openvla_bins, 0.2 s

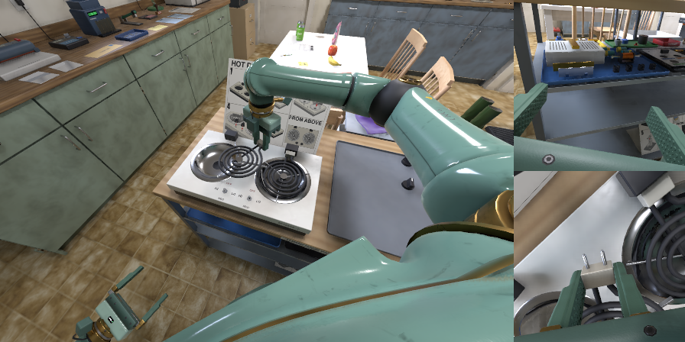R 14 -92 576, 1 62 79, 70 56 -45, 32. L -334 356 545, 59 -55 59, 78 58 -24, 110. Base. Head -24 53. Camera 1334, 0 -60 -80

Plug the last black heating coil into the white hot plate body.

92 122 135 129 107 99 0 128 128 128 128 128 128 255 128 128 128 128 128
